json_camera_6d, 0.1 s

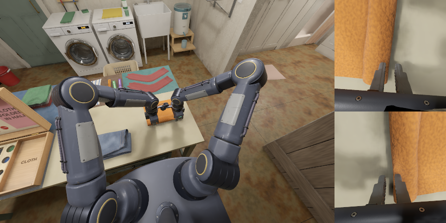R 59 46 815, 0 56 83, -28 -80 54, 16. L -86 70 789, 0 56 83, 28 79 -54, 16. Base. Head -16 56. Camera 1556, 0 -56 -83
{"right": {"position": [0.059, 0.046, 0.815], "rotation": [-0.961, 0.227, -0.157, -0.276, -0.797, 0.538], "gripper": 0.016}, "left": {"position": [-0.086, 0.070, 0.789], "rotation": [0.960, -0.230, 0.156, 0.279, 0.792, -0.543], "gripper": 0.016}, "base": [0.000, 0.000, 0.000], "head": [-0.282, 0.971]}

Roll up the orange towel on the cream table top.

{"right": {"position": [0.057, 0.042, 0.819], "rotation": [-0.961, 0.224, -0.160, -0.275, -0.797, 0.537], "gripper": 0.016}, "left": {"position": [-0.087, 0.064, 0.791], "rotation": [0.960, -0.230, 0.156, 0.278, 0.792, -0.543], "gripper": 0.016}, "base": [0.000, 0.000, 0.000], "head": [-0.282, 0.971]}
